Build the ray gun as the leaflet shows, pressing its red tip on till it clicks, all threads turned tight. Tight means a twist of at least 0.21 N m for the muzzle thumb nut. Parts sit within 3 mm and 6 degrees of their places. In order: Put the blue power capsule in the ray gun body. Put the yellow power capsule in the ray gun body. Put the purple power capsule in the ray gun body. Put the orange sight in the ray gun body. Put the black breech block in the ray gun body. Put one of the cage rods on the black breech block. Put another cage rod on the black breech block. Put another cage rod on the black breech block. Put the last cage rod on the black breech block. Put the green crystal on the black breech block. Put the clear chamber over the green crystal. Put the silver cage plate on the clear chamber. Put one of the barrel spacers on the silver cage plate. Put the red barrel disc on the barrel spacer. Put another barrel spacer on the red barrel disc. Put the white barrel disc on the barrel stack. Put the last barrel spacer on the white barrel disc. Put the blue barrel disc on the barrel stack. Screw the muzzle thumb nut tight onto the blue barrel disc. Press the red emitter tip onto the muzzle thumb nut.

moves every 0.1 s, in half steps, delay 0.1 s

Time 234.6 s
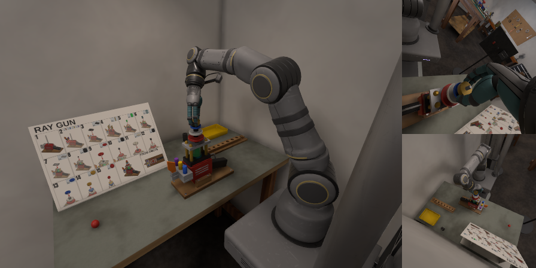C527 R494562396500600500476500403030t513516605i520557606m506558606e542523359

Rt500505499i500497499m500497499
Rt501515497i499492498m499492497
Rt502524492i498486496m499487494
Rt502526491i498485496m499485494
Rt502527491i498485495
R499498502500504500500
R499498502500524500500
R499498502500544500500
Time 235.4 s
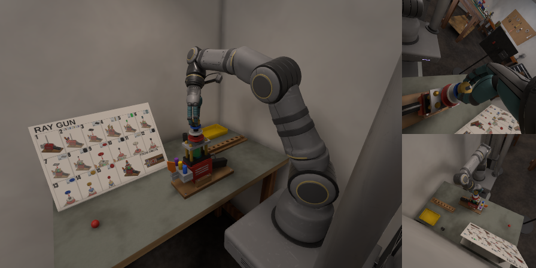C527 R494562396500600500476500403024t513519604i520555605m505556605e542523359

R501498503500562500500
R501498503500570500500
R501498503500572500500
R501498503500572500500
R501498503499572502500
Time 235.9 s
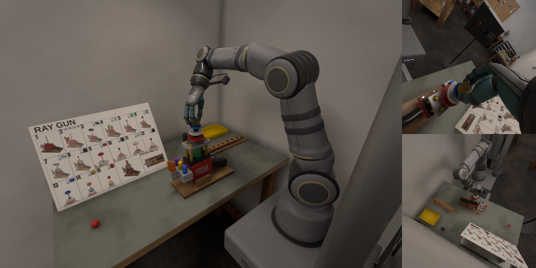C527 R494562396500600500442500419024t513519604i520555605m505556605e550519355

R501498503499572502500
R501498503499572502500
R501498503500572500500
R501498503500572500500
R501498503500572500500
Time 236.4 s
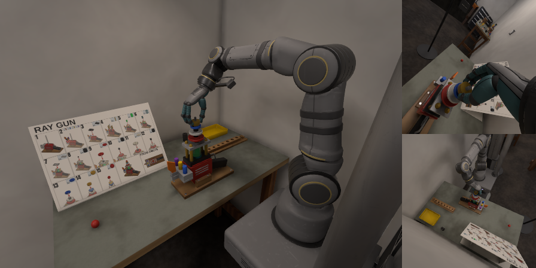C527 R493562396500600500410500456024t513519604i520555605m505556605e563515348

R503498503500572500500
R503498503500572500500
R504498502500574500500
R504498502500574500500
R504498502500572500500
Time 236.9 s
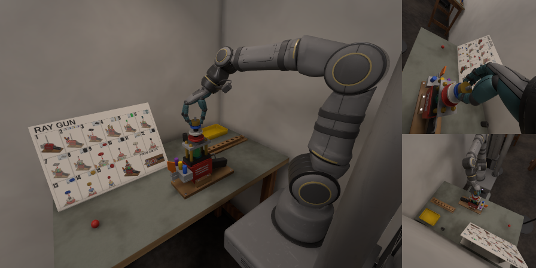C527 R493562396500600499400500505024t512520604i520555605m505557606e575515343

R504498502500572500500
R504498502500572500500
R504498502500572500500
R504498502501572498500
R504498502501572498500
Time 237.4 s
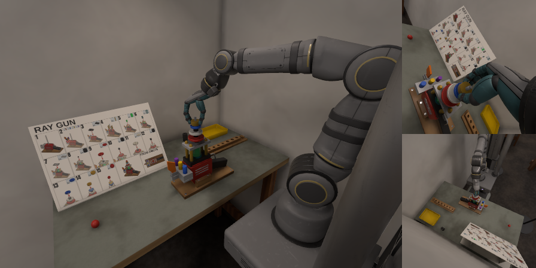C527 R493562396499600500415500552024t512520604i520555605m505557606e579516336

R504498502501574498500t504526491m499484493
R504498500500574500500
R504498500500574500500
R504498500500574500500
R503498499500574500500
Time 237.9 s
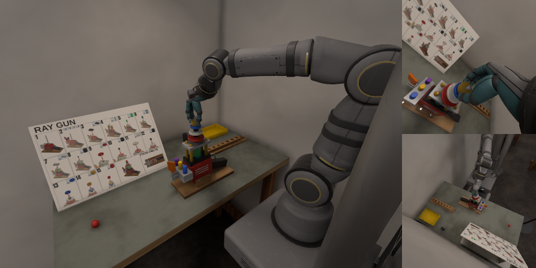C527 R493562396499600500450499587024t513520604i520556605m505557606e575516332

R503498499499574497500
R503498499499572497500
R503498499499572497500
R503498499500572500500
R503498497500574500500
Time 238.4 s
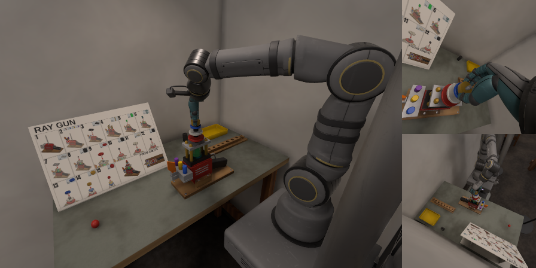C527 R493562396500600500498500600024t513520604i520556605m504557606e568515336

R503498497498574499500
R503498497498574499500
R501498498498574499500
R502498496498574499500
R501498498499574497500
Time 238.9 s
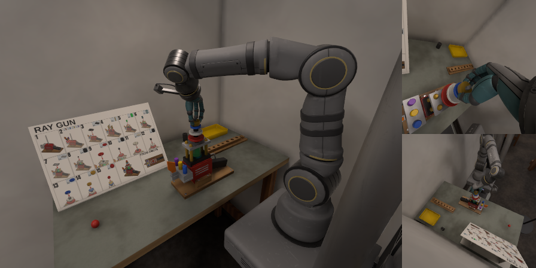C527 R493562396499600501546500589024t514520604i520556605m504556606e559516346

R502498496499570497500
R502498496499550497500
R502498496498528499500
hold
Rt501525491i497484495
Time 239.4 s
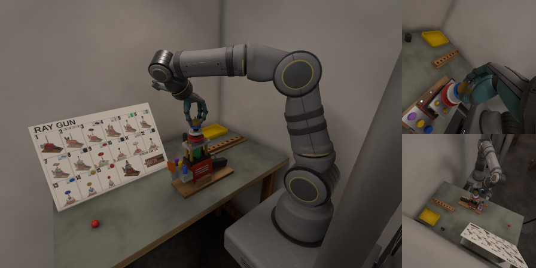C527 R494562396500600501578499563024t514520604i520556605m504556606e550518354

hold
hold
R500498500500500500500
hold
hold
hold
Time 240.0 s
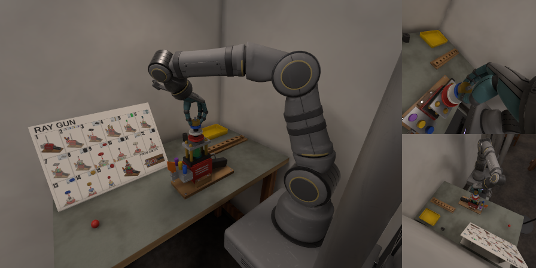C527 R493562397499600502578499562024t513520604i519556606m504556606e550519354

R500500500500500500500
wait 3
R501498498496500498500t501519495i499489497m500489496
R502498496494498498500t500506499i500497499m500497499
R502498496494500498500t500499500i500501500m500501500
Rt500499500i500501500m500501500
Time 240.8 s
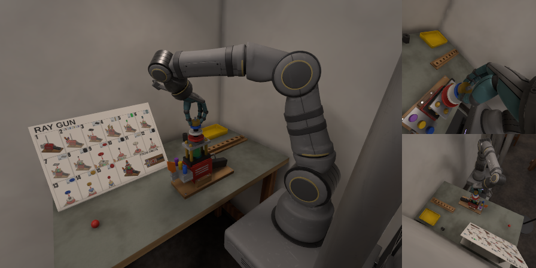C527 R493562397499600502579499562025t512519604i519556606m504557606e550519354

Rt500498500i499501500m500501500
Rt500498500i499502500m500502500
Rt500494499i499506499m500506499
R501500498498496499500t500493500i500511499m501510499
R500500500498482499500i501510499m501508499
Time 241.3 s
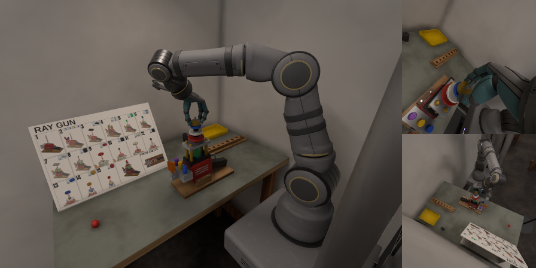C527 R494562396500600501579500562032t513516604i519560606m504561606e550519354

R502498501500466500500t500497500i501505500m501504500
R501498503500444500500i501500500
R502498501500428500500
R502500501500410500500
R502500501500400500500
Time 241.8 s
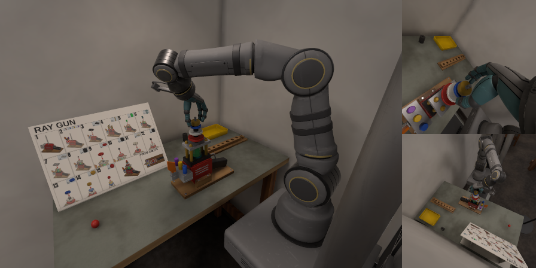C527 R493562396500600500561500580045t512511604i520568605m505568605e555517349

R501500503500394500500
R501498503500392500500
R501498503502390501500
R501498503502388501500
R501498503502388501500
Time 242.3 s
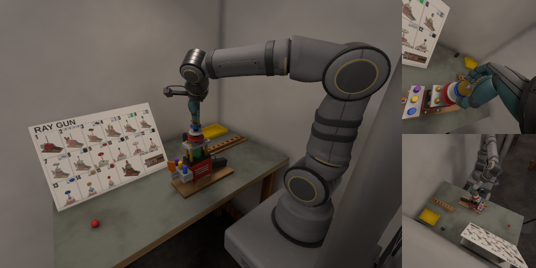C527 R494562396500600499494501600045t513511604i520568605m505568605e568515335

R500498504502390501500
R500498504502390501500
R500498504502390501500
R500500504502388501500
R500500504502390501500
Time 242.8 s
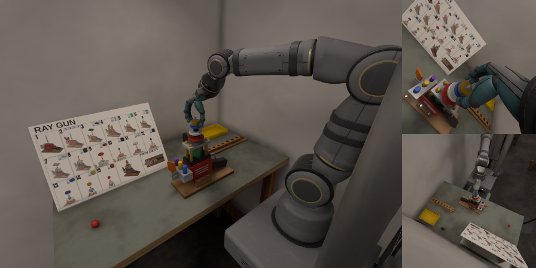C527 R494562396500600500427500568045t513511604i520568605m505568605e578516334

R498500504502396501500
R499500502502404501500
R499500502502418501500
R499500502500432500500
R499500502500456500500
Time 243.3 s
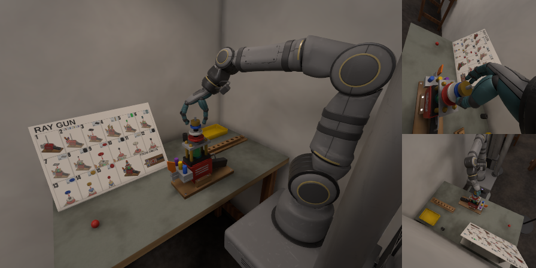C527 R494562396500600500400500505045t513511604i520568605m505568605e575515342

R499500502500476500500
hold
R502500501
hold
hold
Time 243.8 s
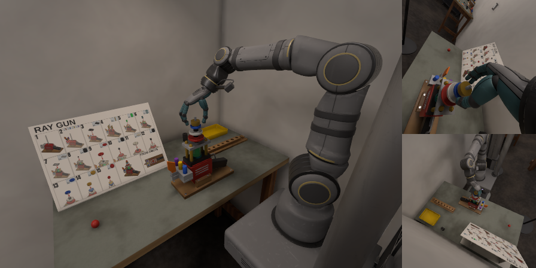C527 R493562396500600500401500486045t513511604i520568605m505568605e571515344

hold
Rt500503500i500497500m500497500
R499498502t500505500i500495500m500495500
Rm500495500
R499498502498500499500t500505500i500495500m500495500
Rt500504500i500495500m500495500
Rt500504500m500495500
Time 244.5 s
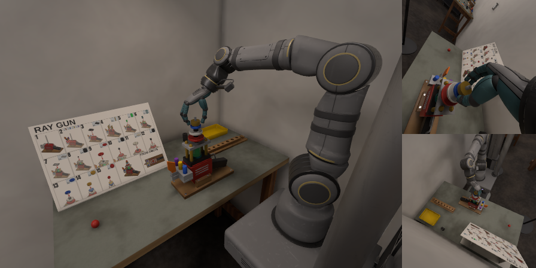C527 R493562396500600500401500486034t513516604i520562605m505562605e571515344

Rt500504500i500495500m500495500
Ri500495500m500495500
Rt500499500m501500500
Rt500505499i500498499m500497498
Rt501516496i499494498m500493497
Rt502526492i499490497m499488495
Rt502526491i498488496m499487495
Rt502526491i498487496m499486495
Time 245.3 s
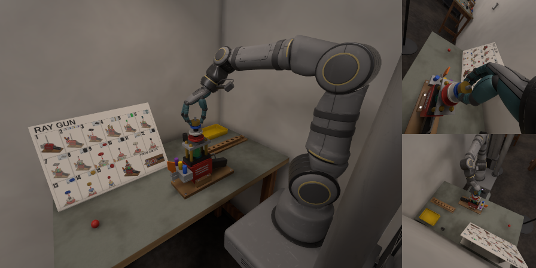C527 R493562396500600500401500486024t513520604i520557605m505557605e571515345

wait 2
R499500502500522500500
R499500502500544500500
R499500502500562500500
R501500503500570500500
R500500504500572500500
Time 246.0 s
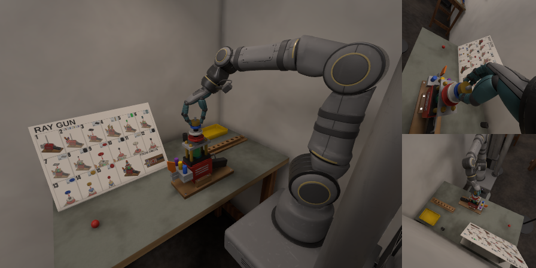C527 R493562396500600500400500503024t510520604i520556605m505557605e574515342

R500500504500572500500t508525492
R499498506500560500500
R501498507502546501500t513525492i498490497
R501500503500498500500t516525492
Rt518526491
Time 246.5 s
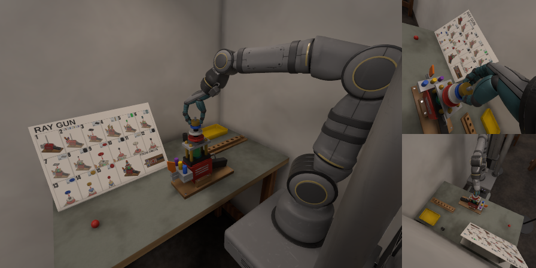C527 R493562396500600500410500544022t503521603i521554604m505557605e578516337

hold
R500500500
Rt516526491i497488496
hold
R500500500500508500500t517526490
R500500500500516500500
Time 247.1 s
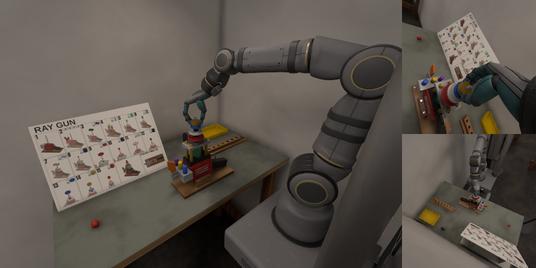C527 R493562396500600500407500538023t506521604i521556605m505557605e578516338

R500500500500518500500
Rt518527490
R500500500498508499500
hold
hold
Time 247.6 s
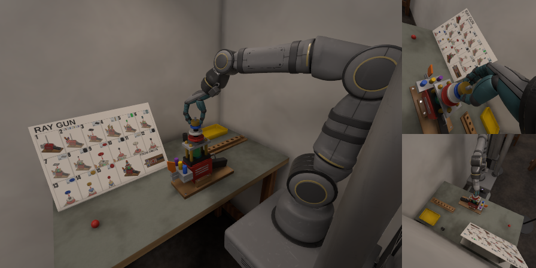C527 R493562396500600500410500544023t507521604i520556605m505557605e578516337

R498500499500504500500
hold
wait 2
Rt512518495i498491497m499490496
Rt503504499i499498499m500498499
Rt500499500i500501500m500501500
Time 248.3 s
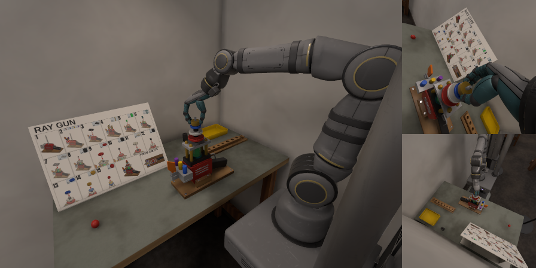C527 R493562396500600500411500545024t507520604i520556605m505557605e578516337

R500498500t501499500i500502500m500502500
R502480501t502499500i500502500m500502500
R496464498t502498500i500503500m500502500
R469472480500496500500t503494500i500507500m500506500
R437500460500492500500t504493501i500508501m500506500
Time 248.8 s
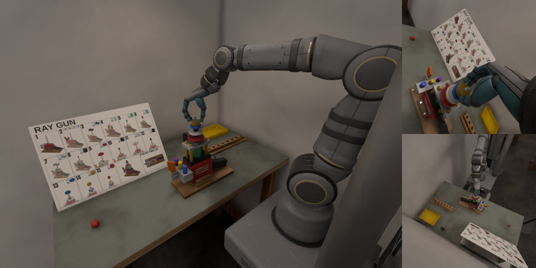C527 R493559395500600500411500546030t507517604i520559605m505560605e578516337

R405540442500488500500t504495501
R388568431500486500500t503498500
R380584425500486500500t502501500
R379590422500486500500
R377592422499486502500
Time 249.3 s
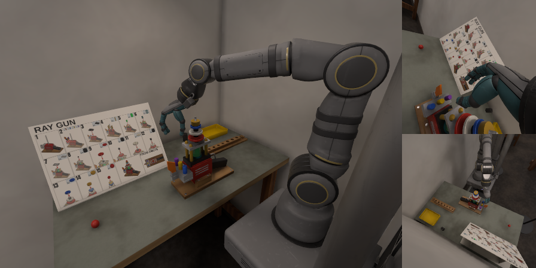C527 R474568383501600500408501538042t512512604i520566606m505566606e570515341

R377594422499484502500
R377594422499484502500
R377594422499484502500
R377594422499484502500
R377594422499484502500
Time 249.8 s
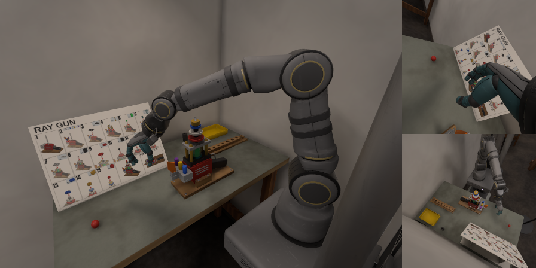C527 R449587368501600500404501529041t512513604i520566606m505566606e551517347

R377594422499484502500
R377594422499486502500
R381592423499486502500
R387590428501486503500
R414580446
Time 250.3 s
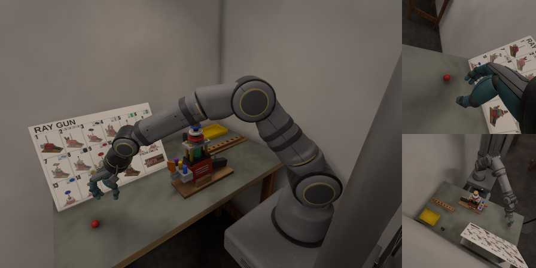C527 R425606352501600499402501519041t512513604i520566606m505566606e527530348

R444568468501494503500
R473544486
hold
hold
hold
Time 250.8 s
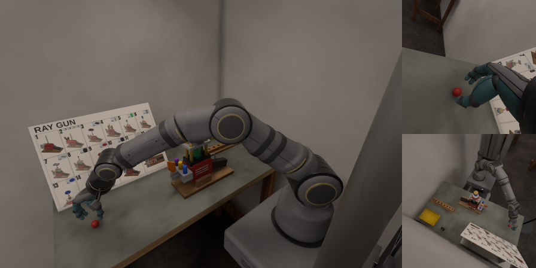C527 R415616346500600500401500515041t512513604i520566606m505566606e515541346

hold
hold
hold
R504498502
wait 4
R502516501500498500500t500505500i500494500m500494500
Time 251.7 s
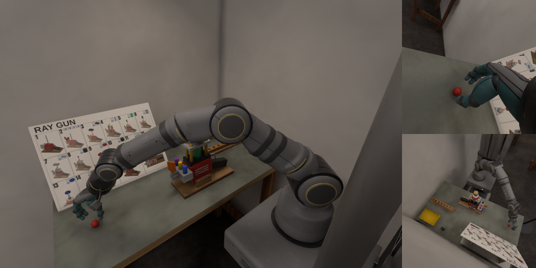C527 R415616346500600500401500515041t512513604i520566606m505566606e515541346

R502534501
R504542502i500494500
R501536503500498500500t500504500i500493500m500494500
Rt500504500i500493500m500494500
R501510503t500504500i500493500m500494500
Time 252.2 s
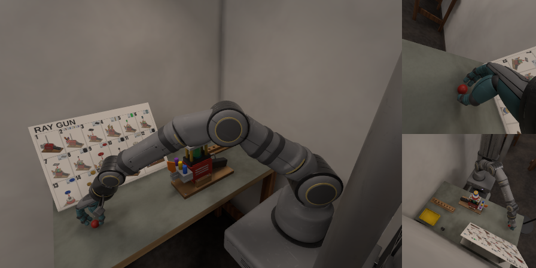C527 R416622346500600500401500514028t512518604i520558606m505559606e514543346

R502502501t500504500i500493500m500494500
Rt500504500i500493500m500494500
Rt500504500i499493500m500494500
Rt501500500i499497499
Rt501506499i499497499m500498499
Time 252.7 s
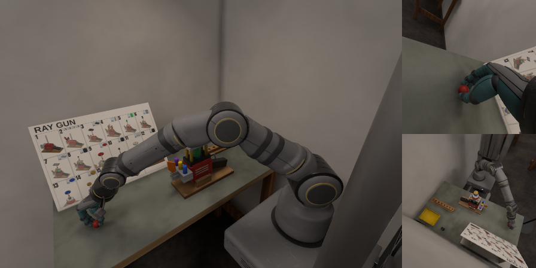C527 R416623346500600500401500514017t512521605i521549606m505551606e514543346

Rt501511497i499495497m500497497
Rt501515496i499494498m500496497
hold
Ri499492498m500494498
hold
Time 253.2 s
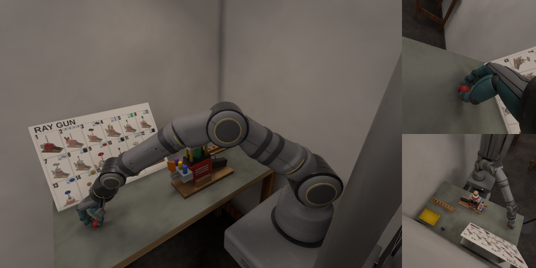C527 R416623346500600500401500514015t513523604i520549606m505551605e514543346

R501500503i498492497
R501504503
R501508503
R502510501
R502512501
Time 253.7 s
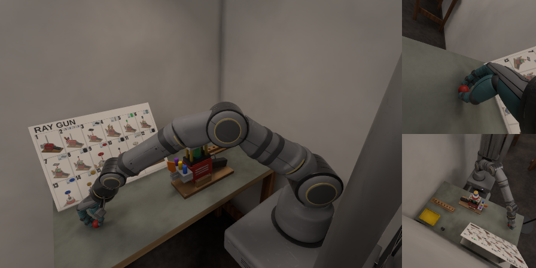C527 R416623346500600500401500514015t513522604i520549606m506550605e513544346

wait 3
R501504503
R501496503
R505480504
R512464507500502500500
R527446518500506500500
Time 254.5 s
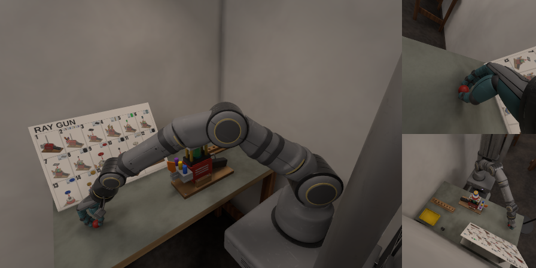C527 R416623346500600500401500514015t512522604i520548605m506550605e514544346

R546436530500512500500
R564428543500516500500
R579420553500518500500
R592410561500520500500
R602402567498522499500
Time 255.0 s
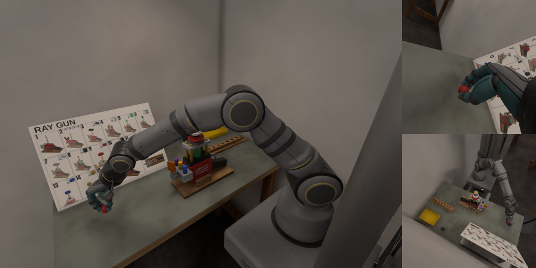C527 R424611352500600500402500521015t512522604i520548605m506550605e523533346

R610394573498526499500
R615390577499526497500
R619388579501528498500i499494498
R619388579501526498500
R619386577501528498500
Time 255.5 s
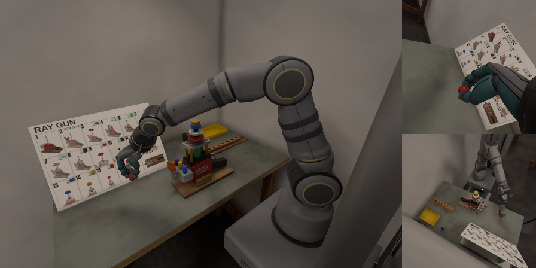C527 R446591366500600500407500537015t512522604i520549606m506550605e545519346

R619386579501528498500
R619386579499528497500
R619386579499526497500
R619386579498526499500
R617388578500526500500
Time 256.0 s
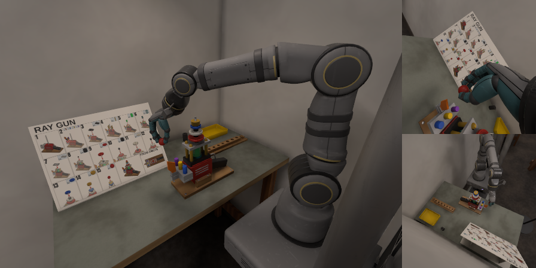C527 R469568381500600500416500554015t512522604i521549606m506550605e566515343

R612396574500526500500
R602410567501524498500
R576450552499518497500
R547488533e522504499
R523510518501506498500
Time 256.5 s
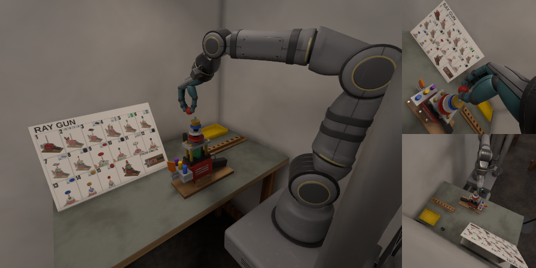C527 R490549395499600500426500567015t512522604i521549606m506550605e577516339

R509512508
hold
hold
hold
hold
hold
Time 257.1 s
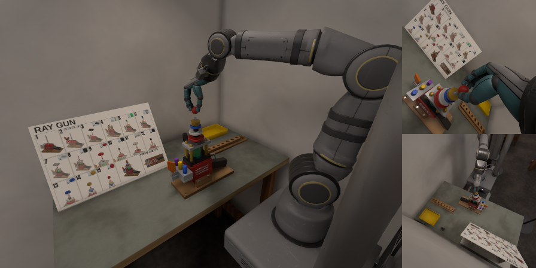C527 R493551397500600500428500569015t512522604i521549606m506550605e579516339

R499500502
hold
R499502502
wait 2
R499500502
hold
R499500502t502514496
R500508500
R502516501
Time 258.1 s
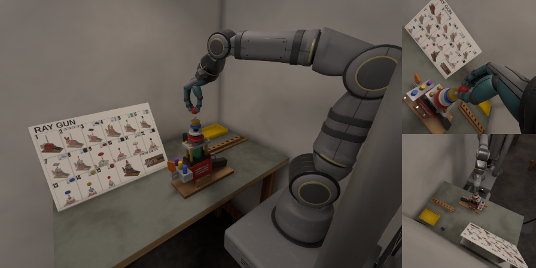C527 R493551397500600500428500569015t513522604i521549606m506550605e579516339

R502518501
R502516501
R499514502
R499512502
hold
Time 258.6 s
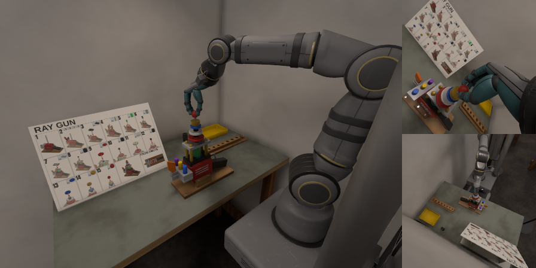C527 R493554396500600500427500569015t513523604i521549606m506551605e579516339

hold
hold
R501504503t502521493i498490496m499490495
Rt504531486i496485493m498485492
R501506503t504533485i496484493m498484492
R501510503
